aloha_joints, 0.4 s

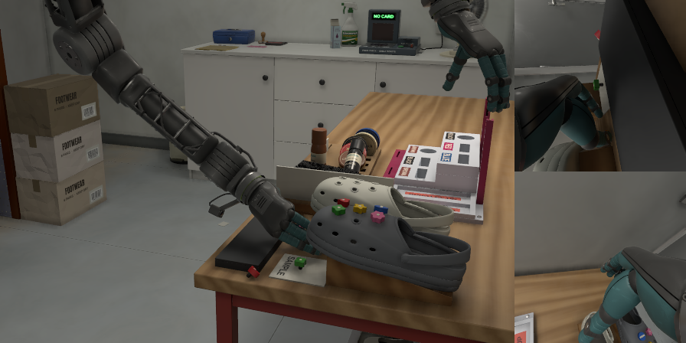R joints -58 145 26 113 -84 73 2, 432 -334 284, 14 4 -99, -49 -87 -10, 96, tips 15 -12 123, 21 106 124, 4 106 125, -13 107 122. L joints 33 21 -103 78 -24 18 -13, 256 -117 18, 44 -68 -59, 80 59 -8, 16, tips 15 -25 125, 15 -68 125, 6 -44 75, -10 -40 66. Torso joints 552. Base. Camera -620 -507 476, 82 47 -32, 50 -87 0
[0.576, 0.372, -1.794, 1.355, -0.411, 0.306, -0.220, 0.16, 0.015, -0.025, 0.125, 0.015, -0.068, 0.125, 0.006, -0.044, 0.075, -0.010, -0.040, 0.066, -1.019, 2.524, 0.456, 1.966, -1.466, 1.271, 0.040, 1.00, 0.015, -0.012, 0.123, 0.021, 0.106, 0.124, 0.004, 0.106, 0.125, -0.013, 0.107, 0.122, 0.552, 0.000, 0.000, 0.000]

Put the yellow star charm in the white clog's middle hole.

[0.640, 0.403, -1.821, 1.371, -0.441, 0.400, -0.233, 0.17, 0.015, -0.026, 0.124, 0.015, -0.069, 0.125, 0.006, -0.043, 0.074, -0.010, -0.040, 0.066, -1.019, 2.523, 0.456, 1.966, -1.466, 1.271, 0.040, 1.00, 0.015, -0.012, 0.123, 0.021, 0.106, 0.124, 0.004, 0.106, 0.125, -0.013, 0.107, 0.122, 0.552, 0.000, 0.000, 0.000]
